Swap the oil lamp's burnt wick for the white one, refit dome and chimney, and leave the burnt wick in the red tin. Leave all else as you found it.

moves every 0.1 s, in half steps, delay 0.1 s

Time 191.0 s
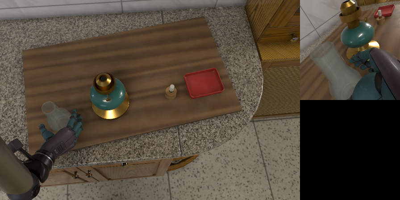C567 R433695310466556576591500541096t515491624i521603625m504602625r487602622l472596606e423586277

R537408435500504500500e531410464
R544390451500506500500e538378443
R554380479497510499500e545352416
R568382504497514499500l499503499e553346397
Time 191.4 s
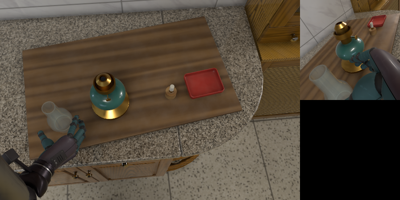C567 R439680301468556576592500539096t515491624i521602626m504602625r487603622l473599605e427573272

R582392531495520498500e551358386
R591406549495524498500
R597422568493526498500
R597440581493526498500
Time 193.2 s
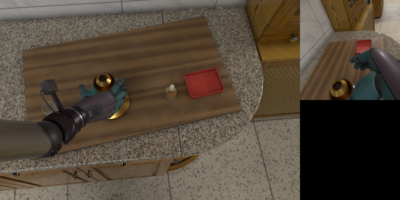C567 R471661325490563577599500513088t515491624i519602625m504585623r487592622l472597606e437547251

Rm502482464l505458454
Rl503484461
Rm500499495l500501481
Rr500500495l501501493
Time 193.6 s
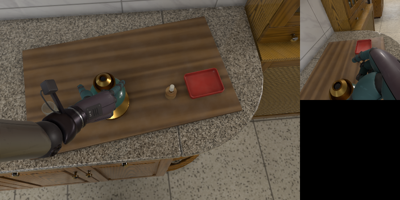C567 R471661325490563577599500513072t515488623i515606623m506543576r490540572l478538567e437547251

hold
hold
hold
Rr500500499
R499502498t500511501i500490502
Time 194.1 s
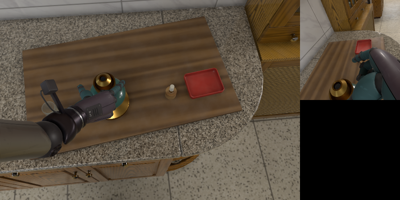C567 R471661325490563577599500513072t515488623i515606623m506543575r490540567l479539560e437547251

R497514508t500517501i500481502
R497530520
R494546534t500513500i500487500
R495554543t500505500i500497500
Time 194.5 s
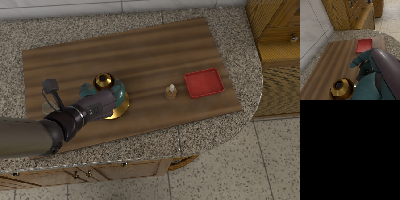C567 R471663327490563577599500513047t515504624i515588625m506543575r490540566l479539560e437548253

R495552536t500513500i500489500m500500498r500501498l500500498e502560557
R495542527t500506500i500496500m500500499r500501500l499500500e503552548
R499528513t500513499i500488499m500500498r500501498l500500498e504538533
Rt500497500i500503500m500500501r500500501l500500501e502526523
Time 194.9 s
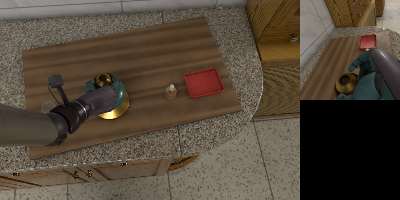C567 R470671334490563577599500513033t515514624i515580625m506543573r490541565l479539559e437556260

hold
hold
hold
hold
Rt500507500i500494500
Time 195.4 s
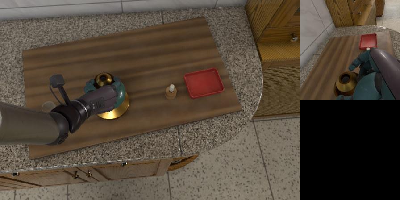C567 R470672334490563577599500513037t515511624i515582626m506543574r490540566l479539559e437558262

Rt500513500i500488500
Ri500488500
Rt500511500i500488500
Rt500502499i500496499
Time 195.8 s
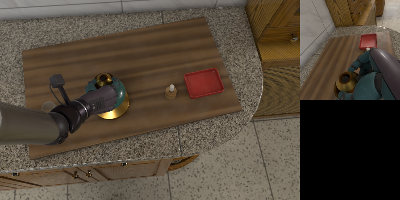C567 R470672334490563577599500513026t515519625i515575626m506543574r490540566l479539559e437558262

Rt501508498i501490497m500500498r500500498l500500498
Rt501515497i502484496m500500497r500500497
Rt501517496i502483496l501500497
R499496496t502518496m500500497r500500497
R499480496m500500497r500500497l501501497
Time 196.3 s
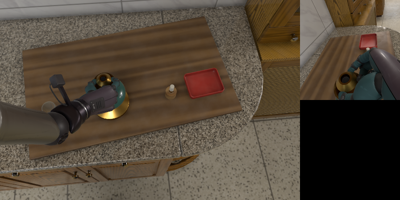C567 R470672334490563577599500513025t515518624i515573625m506543572r491540564l479539557e437558262

R499460496i502483497m500500497
R500442494t501517497m500500497r499500497l500500498
R505432492500502500500i502482496m500500497r499500497l500500498
R534436483500508500500
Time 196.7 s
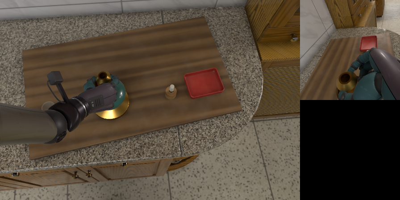C567 R470667334490563577599500513024t515519624i516574626m506543568r490540561l479540554e436554258

R566452471500516500500m501500497r500501497l500501498
R598486459500522500500
R611524454500526500500e543530533
R609564454500526500500m500501498r500501499l500501499e551560560
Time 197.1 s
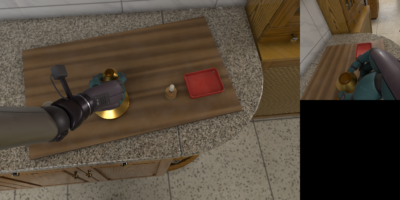C567 R479659331495563578600500506025t515519624i516573625m507543565r490541557l479541552e438548252

R598592459499524498500e553584578
R581614465499520498500
R565628469502516499500m500501499r500501499
R548638475502512499500
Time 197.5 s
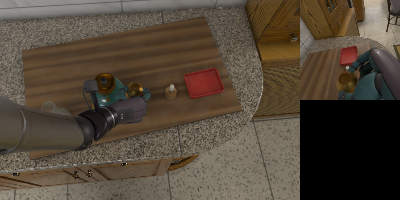C567 R495671325506563577600500493025t515519624i516573625m507544563r490542557l478541551e446557261

R533642481e538642578
R520634486500504500500e531634563
R511622489500504500500e521622550
R505598492e516606537
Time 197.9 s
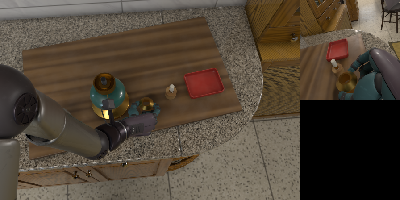C567 R502693322509563577599500488026t515519624i516573625m507545562r490542556l478541551e453577273

R502578493
R500554496
R499538496
R499522496
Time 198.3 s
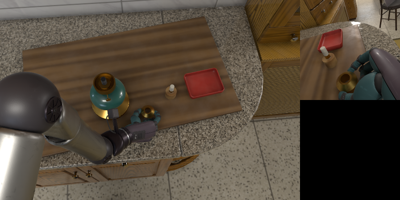C567 R503707322510563577599500487026t515519624i516573625m507545562r490542556l478541551e455590278

hold
hold
hold
Rt501513498i501487498
R499498496t500505499i500496499
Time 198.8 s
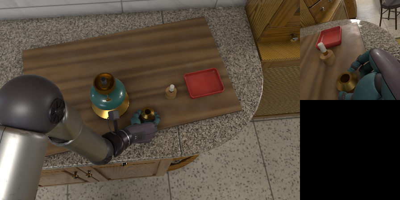C567 R503710322510563577599500487026t515519624i516573625m507545562r490542556l478541551e455593278

R499494496t500499500i500501500
R500488496t500497500i500503500
R500472496t500495500i500504500
R499454496t500491500i500509500m500499505r500500503l500499501
R497424497t500494500m500498507r500499504l501498505e490434480
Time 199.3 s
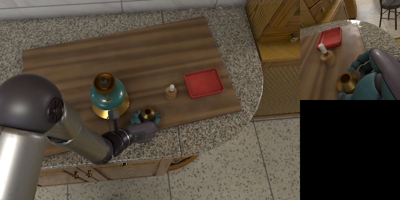C567 R503708322510563577599500487030t515516624i515576626m507545562r490542556l478541551e455591278

R492396497500498500500i500505500m500499508r500498507l500499504e486410469
R486376497500496500500i500501500m499500507l500499503e481394456
R478370498502494499500r500500504l500500502e472390449
R465370498502492499500m500500503r500500502e465394443
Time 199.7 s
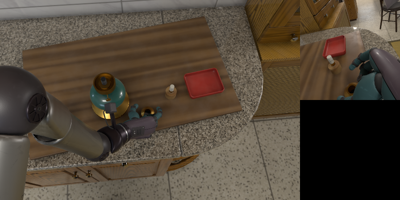C567 R502693322510563577599500487039t515510624i515584626m507544571r490540562l478540555e453577273

R451374501502490499500m500500502r500500502l500500502e461400438
R436384505504486499500r500500502
R420396509504482500500r500500502l500500502
R404418513504478500500
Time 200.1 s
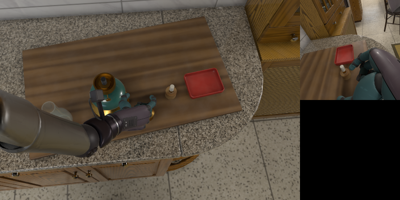C567 R495673323506562578600500493039t515510624i515583626m506544574r490540565l478540557e447558262

R393442517504474500500
R395476521506476500500l501499501
R408504522506478500500
R434522519504484499500
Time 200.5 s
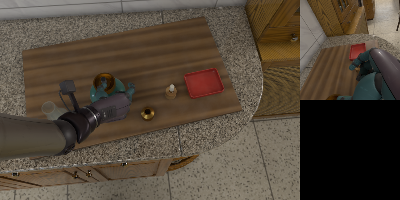C567 R479662326495560580600500505039t515510624i515583626m506544574r490541566l478539559e440549254

R458530514
R479522506
hold
R497506497
